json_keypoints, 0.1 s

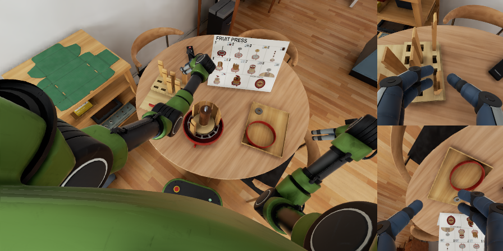R 491 -440 1000, 30 12 -95, -38 93 0, 55, tips 0 -36 145, 12 36 147, -12 35 147. L 771 244 899, 18 69 -70, 97 -25 0, 21, tips 0 19 146, 12 -18 146, -12 -18 146. Base. Camera 93 16 1619, 41 12 -91, 29 -96 0
{"right": {"points": [455.5, -454.7, 1113.2, 505.6, -474.5, 999.6, 477.4, -405.3, 999.8], "thumb": [0.0, -36.2, 145.1], "index": [11.5, 35.8, 146.9], "middle": [-11.5, 35.4, 146.8]}, "left": {"points": [749.9, 161.3, 983.1, 790.8, 238.7, 898.5, 751.5, 248.8, 898.6], "thumb": [0.0, 19.4, 145.7], "index": [11.5, -18.3, 146.3], "middle": [-11.5, -18.3, 146.4]}, "base": [0.0, 0.0, 0.000]}

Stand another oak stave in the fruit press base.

{"right": {"points": [455.5, -454.8, 1113.2, 505.6, -474.6, 999.6, 477.3, -405.3, 999.7], "thumb": [0.0, -36.9, 145.1], "index": [11.5, 35.7, 147.0], "middle": [-11.5, 35.3, 146.9]}, "left": {"points": [749.0, 161.2, 969.0, 790.2, 238.4, 884.4, 750.9, 248.6, 884.4], "thumb": [0.0, 19.0, 145.0], "index": [11.5, -18.4, 146.2], "middle": [-11.5, -17.5, 146.4]}, "base": [-0.2, -0.1, 0.000]}
